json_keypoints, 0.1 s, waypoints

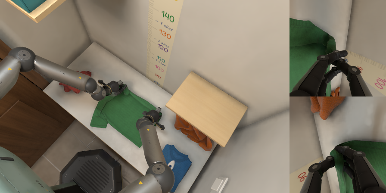R 689 -161 53, 64 0 -77, -77 1 -64, 0, tips 0 -5 143, 23 1 143, 0 12 149, -23 0 144. L 675 113 116, 67 -1 -74, 74 0 67, 0, tips 0 -10 139, 23 14 139, 0 -19 152, -23 13 139. Base. Camera 382 -284 1176, 28 21 -94, 61 -79 1
{"right": {"points": [612.7, -161.1, 145.5, 696.9, -160.6, 59.4, 681.5, -160.5, 46.6], "thumb": [0.0, -5.4, 143.4], "index": [23.0, 1.5, 143.5], "middle": [0.0, 11.9, 148.7], "ring": [-23.0, 0.3, 143.7]}, "left": {"points": [593.9, 113.7, 205.1, 682.1, 112.5, 123.2, 667.4, 112.5, 109.7], "thumb": [0.0, -10.0, 139.2], "index": [23.0, 14.0, 139.3], "middle": [0.0, -19.5, 152.3], "ring": [-23.0, 13.1, 139.2]}, "base": [0.0, 0.0, 0.000]}

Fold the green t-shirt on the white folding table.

{"right": {"points": [605.6, -160.4, 143.9, 689.8, -159.7, 57.8, 674.4, -159.6, 45.1], "thumb": [0.0, 3.3, 139.2], "index": [23.0, 1.5, 143.4], "middle": [0.0, -2.1, 143.4], "ring": [-23.0, 0.0, 144.3]}, "left": {"points": [564.6, 115.6, 191.5, 652.0, 113.7, 108.6, 637.1, 113.7, 95.3], "thumb": [0.0, -23.6, 126.9], "index": [23.0, 13.7, 139.3], "middle": [0.0, 16.8, 136.5], "ring": [-23.0, 11.3, 139.1]}, "base": [-0.5, 0.0, 0.000]}
